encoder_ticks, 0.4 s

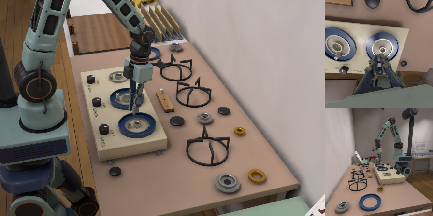R joints -11 18 5 128 -3 43 -2, 340 81 139, -15 -6 -99, 35 -94 0, 11. Torso joints 398. Base. Camera 125 -1054 966, 22 78 -59, 96 -27 0
1921,2248,2102,3509,2011,2540,2025,11,398,0,0,2048

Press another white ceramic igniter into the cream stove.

1933,2243,2093,3564,2004,2496,2012,0,398,0,0,2048
